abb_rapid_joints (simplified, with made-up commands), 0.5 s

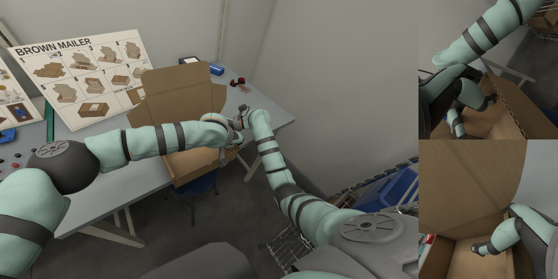R joints 30 24 13 89 109 -96 70, 545 -200 857, -18 96 -19, 91 9 -40, 50, tips 14 9 105, 18 72 106, 4 73 105. L joints 95 3 -78 74 74 -53 25, 444 -260 848, 25 -4 -97, -10 99 -6, 13, tips 13 -32 101, 18 -58 104, 4 -58 104. Torso joints 184. Base. Head -22 40. Camera 174 -33 1296, 57 -29 -77, -37 -93 7
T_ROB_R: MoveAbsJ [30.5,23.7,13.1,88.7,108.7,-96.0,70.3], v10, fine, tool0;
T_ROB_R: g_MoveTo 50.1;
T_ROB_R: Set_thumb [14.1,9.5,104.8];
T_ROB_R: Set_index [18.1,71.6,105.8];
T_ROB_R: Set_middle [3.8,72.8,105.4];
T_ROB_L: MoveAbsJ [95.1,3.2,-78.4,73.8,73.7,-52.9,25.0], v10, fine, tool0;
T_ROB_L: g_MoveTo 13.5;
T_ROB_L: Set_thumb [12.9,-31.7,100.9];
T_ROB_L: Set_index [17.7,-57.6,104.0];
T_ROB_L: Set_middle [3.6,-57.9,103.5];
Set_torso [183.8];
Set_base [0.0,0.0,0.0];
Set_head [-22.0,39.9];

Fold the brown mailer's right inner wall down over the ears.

T_ROB_R: MoveAbsJ [30.7,23.6,13.4,87.8,109.2,-96.0,69.7], v10, fine, tool0;
T_ROB_R: g_MoveTo 49.3;
T_ROB_R: Set_thumb [12.3,10.2,104.6];
T_ROB_R: Set_index [18.1,71.8,105.8];
T_ROB_R: Set_middle [3.7,71.4,105.3];
T_ROB_L: MoveAbsJ [94.8,0.9,-79.0,69.6,75.3,-52.1,21.1], v40, fine, tool0;
T_ROB_L: g_MoveTo 0.0;
T_ROB_L: Set_thumb [16.7,-52.4,90.8];
T_ROB_L: Set_index [17.0,-37.4,97.3];
T_ROB_L: Set_middle [3.3,-51.1,101.9];
Set_torso [182.8];
Set_base [0.1,0.1,0.0];
